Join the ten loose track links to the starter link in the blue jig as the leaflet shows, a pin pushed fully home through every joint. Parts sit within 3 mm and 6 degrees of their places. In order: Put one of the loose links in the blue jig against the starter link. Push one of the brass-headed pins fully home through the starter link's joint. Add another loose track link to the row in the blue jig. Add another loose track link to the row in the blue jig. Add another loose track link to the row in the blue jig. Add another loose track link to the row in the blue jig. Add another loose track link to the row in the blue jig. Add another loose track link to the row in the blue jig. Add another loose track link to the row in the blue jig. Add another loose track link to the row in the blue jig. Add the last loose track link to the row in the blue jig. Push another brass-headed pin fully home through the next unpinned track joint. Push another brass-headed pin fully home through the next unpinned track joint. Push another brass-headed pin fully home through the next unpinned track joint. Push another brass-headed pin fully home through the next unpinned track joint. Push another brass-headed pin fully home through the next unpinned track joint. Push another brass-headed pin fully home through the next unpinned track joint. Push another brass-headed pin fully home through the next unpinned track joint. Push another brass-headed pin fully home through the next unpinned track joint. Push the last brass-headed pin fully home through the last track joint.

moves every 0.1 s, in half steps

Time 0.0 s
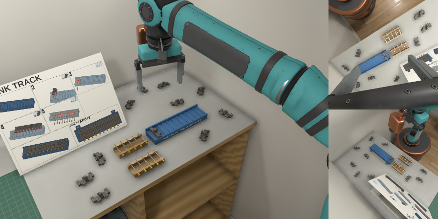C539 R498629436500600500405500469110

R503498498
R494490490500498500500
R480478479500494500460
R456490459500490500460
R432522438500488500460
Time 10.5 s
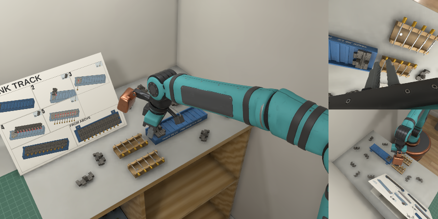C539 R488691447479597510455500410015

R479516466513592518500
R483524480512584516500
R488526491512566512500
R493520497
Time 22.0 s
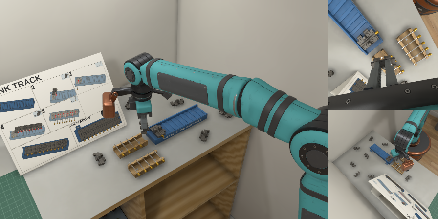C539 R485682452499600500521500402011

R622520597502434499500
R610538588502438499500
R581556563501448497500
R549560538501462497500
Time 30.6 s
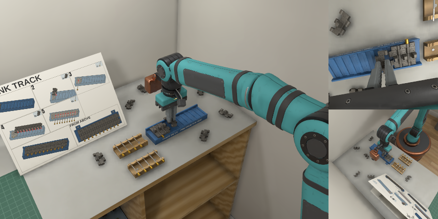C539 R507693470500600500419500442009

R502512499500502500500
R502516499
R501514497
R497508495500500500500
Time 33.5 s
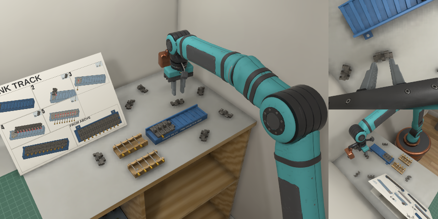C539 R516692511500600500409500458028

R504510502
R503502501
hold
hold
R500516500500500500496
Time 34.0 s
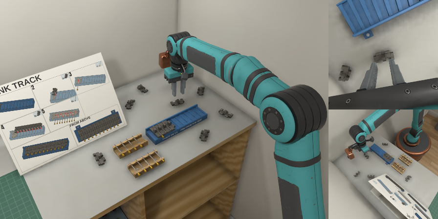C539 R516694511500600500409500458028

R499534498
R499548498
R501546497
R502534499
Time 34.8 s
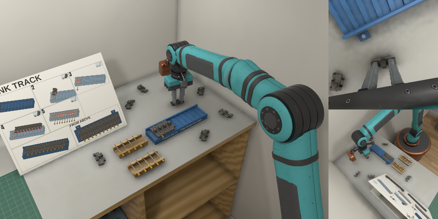C539 R516703511500600500409500458024

R502498499500500500476
hold
hold
hold
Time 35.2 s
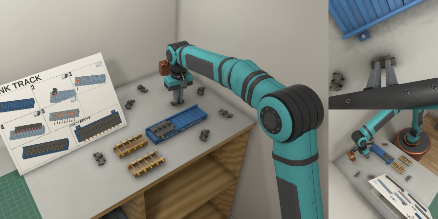C539 R516703511500600500409500458011

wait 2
R500476493500484500500
R500456484500468500500
R496442467500444500500
R496444451500428500500
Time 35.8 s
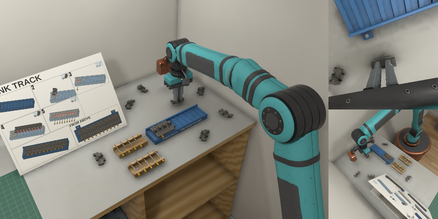C539 R516699510500600500415500447011

R495454438500416500500
R492460430500412500500
R494466424500410500500
R493472423498412501500
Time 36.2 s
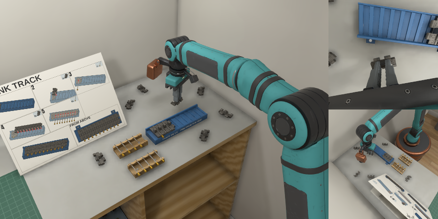C539 R514692500500600500449501414011

R493476423498412501500
R492478421498412501500
R493480420500410500500
R493484420500410500500
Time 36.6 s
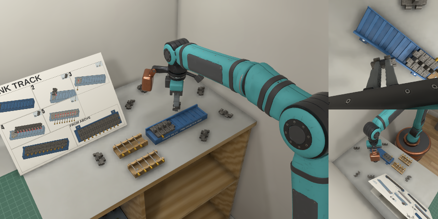C539 R513689488500600500495500400011

R493494420500410500500
R492504425497412499500
R494520440497422499500
R497532460497436499500
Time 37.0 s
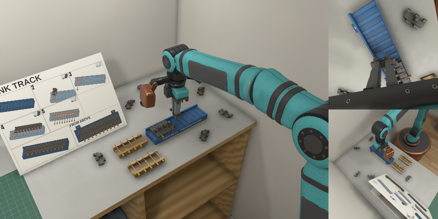C539 R512689476500600500542500409011

R499530479500458500500
hold
hold
hold
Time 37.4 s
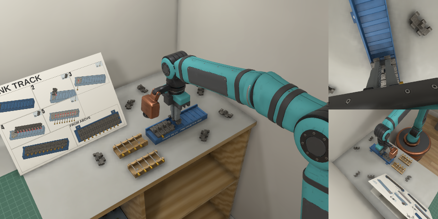C539 R512693473500600500558500419011

hold
R502506499
R501512497
R501516497
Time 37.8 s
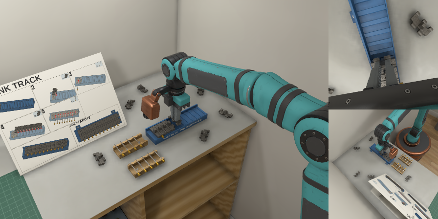C539 R512695473500600500558500419011

R501514497
R497508495
R493504493
R490500492
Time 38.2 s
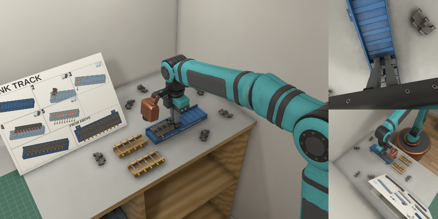C539 R511697473500600500558500418011

R493500493
R494502494
R498504497
hold
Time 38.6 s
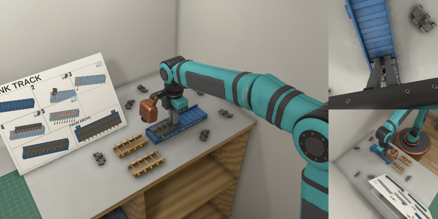C539 R510697472500600500558500418011

R502502499
R502500499
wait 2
R502500499500500500511
hold
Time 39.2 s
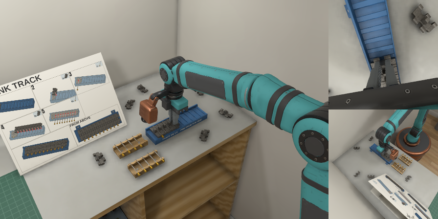C539 R510698472500600500558500418012

hold
hold
R500480500498504504500
R497452502495508508500
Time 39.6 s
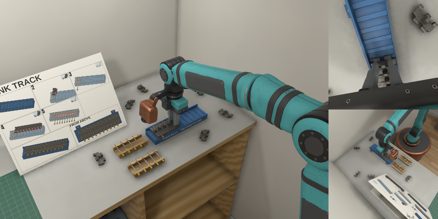C539 R510698472500600500558500418022

R478434518488522519506
R448434546481540535500
R419456575476554552500
R401480598475562562500
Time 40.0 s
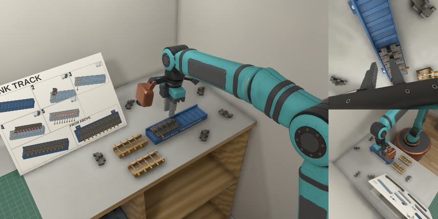C539 R503689477485599493543500410028

R392498608479566569500
R390508612485568572500
R388516613493568572500
R389522610500568573500
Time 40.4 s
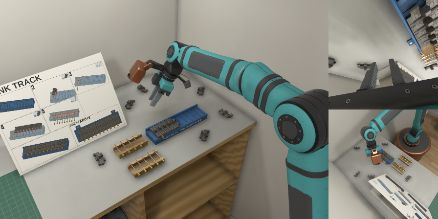C539 R486689494448585495509500400028

R399530596506562567500
R418534573508552556500
R445530548508538537500
R471520525506522522500
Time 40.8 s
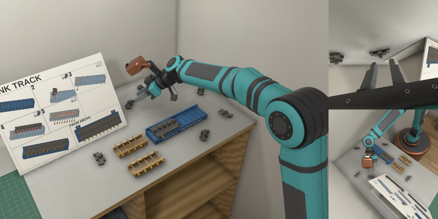C539 R471694507426565515479499402028

R489508509
hold
hold
hold
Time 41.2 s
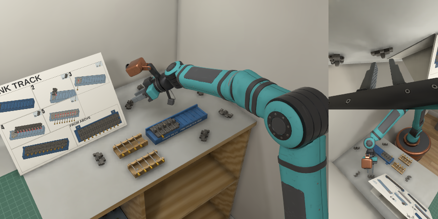C539 R470696508424561520475500403028

R487508501500500500496
R473520505500502500500
R463528508
R463528508
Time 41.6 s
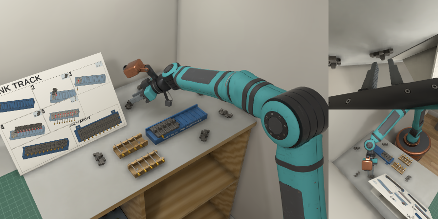C539 R466698509424562520475500403024

R472520508
R482512504
R489504502
hold
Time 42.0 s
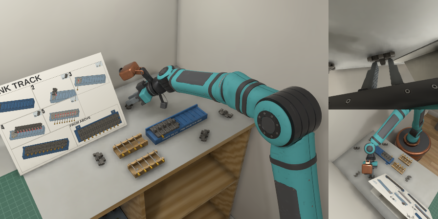C539 R462701510424562520474500403024

hold
R502498499500500500476
hold
hold
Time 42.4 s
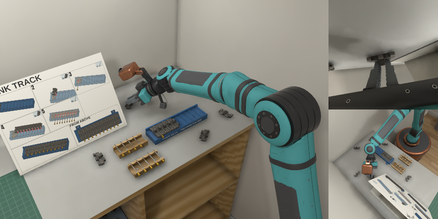C539 R462701510424562520474500403011

hold
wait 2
R508472498500518500500
R518450496500538500500
R530436488500556500500
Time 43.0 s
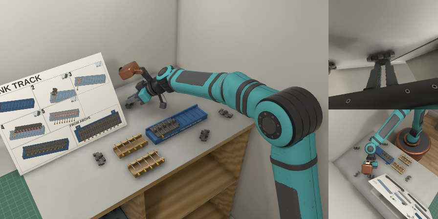C539 R463699510426562525468499405011

R543440483502564499500
R550454479502564499500
R547464481503558501500
R542472481503548501500
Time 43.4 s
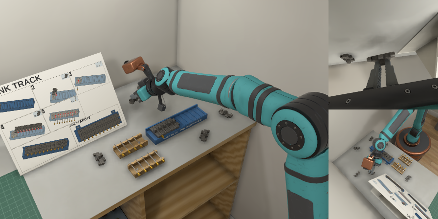C539 R469692507438562548438500421011

R536478483501542502500
R533482482500538500500
R533484482500536500500
R533484482500536500500
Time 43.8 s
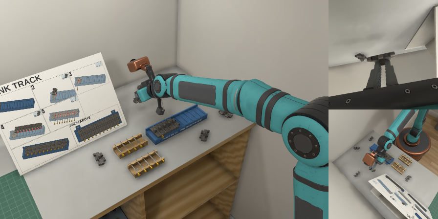C539 R475689505450562560423500436011

R536484483500536500500
R538486482500538500500
R538486482502538499500
R537486480502538499500
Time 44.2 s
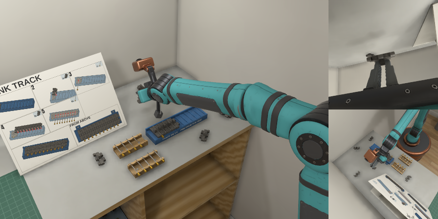C539 R480688502463562569412500452011

R540486481502540499500
R553484472500552500500
R569484463500568500500
R585482451503586501500
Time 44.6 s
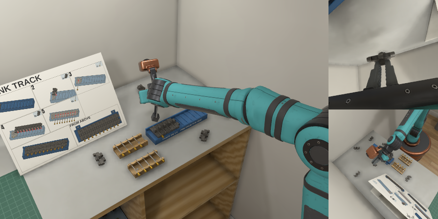C539 R487686498481563576403500476011

R596480442503596501500
R601484436502602499500
R602488433501602497500
R602500429499604498500
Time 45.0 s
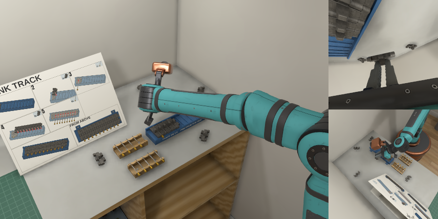C539 R502684489521562576404499528011

R598510426499604498500
R582528434499596498500
R560546449498584497500
R534546468496560498500
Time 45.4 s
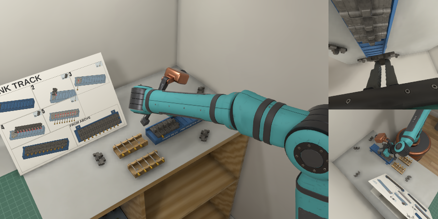C539 R515687479556561556430498572011

R517532482496536498500
R508514490
hold
hold
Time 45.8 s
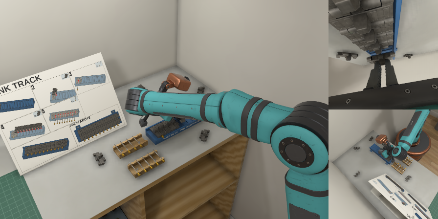C539 R517691477565561545442500582011

hold
R503500501
R505502501
R505508501
R504512500
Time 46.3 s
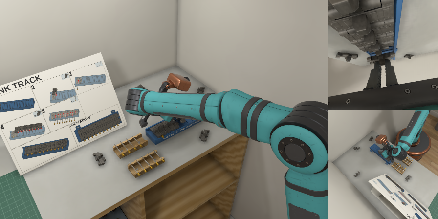C539 R518692478565562545442501582011

R502514499
R501512497
R497508495
R495504491
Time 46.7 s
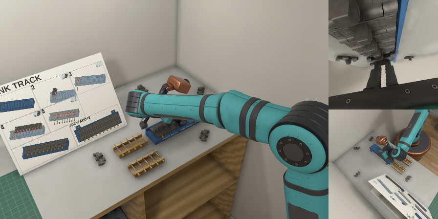C539 R518694477565561545442501582011

R492502491
R493500493
R494502494
R498504497
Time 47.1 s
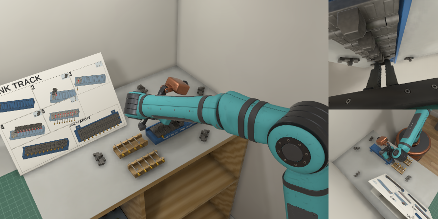C539 R516695476565561545442500582011

hold
R502502499
hold
hold
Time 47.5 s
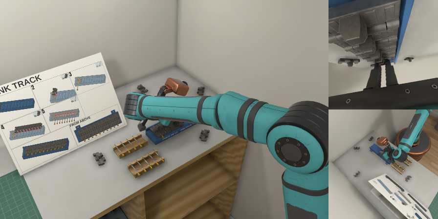C539 R516696476565561545442500582011

R502500499499500503511
hold
hold
hold
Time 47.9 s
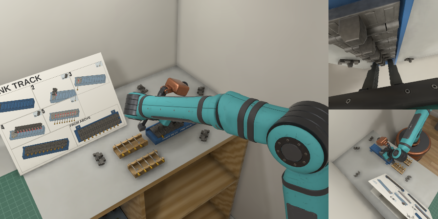C539 R516696476564562545442500582022

R504482500
R504458500
R525438503498496501506
R563434511498492504500
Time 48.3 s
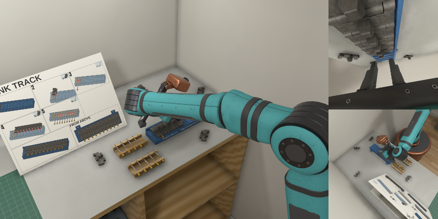C539 R517691477564562545442500581028

R602448517497486507500
R631470523495484508500
R642492526494484509500
R645508526494484509500
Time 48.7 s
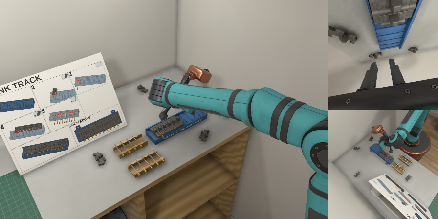C539 R537686481557566548435500576028

R642520529495484508500
R634530531495482508500
R613538532496484505500
R584542531496488505500
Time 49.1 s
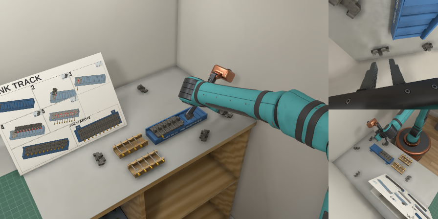C539 R557691486550570551429500570028

R551536523
R524522513
R510508505500498500500
hold
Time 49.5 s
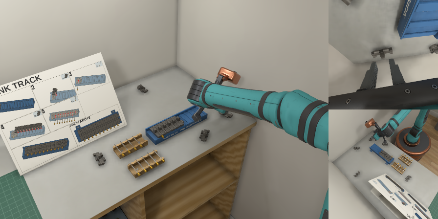C539 R561695488548571551427500569028

hold
hold
R510512508500500500496
R517524516
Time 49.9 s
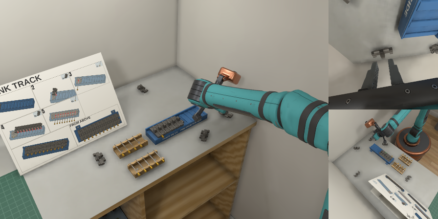C539 R562696489548571551427500568024

R523532523
R523532523
R519524516
R514516512
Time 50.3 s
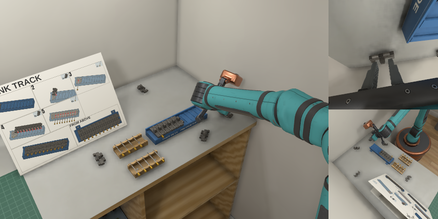C539 R565701493548571551427500568024

hold
R504502502
hold
R502498499502500499476
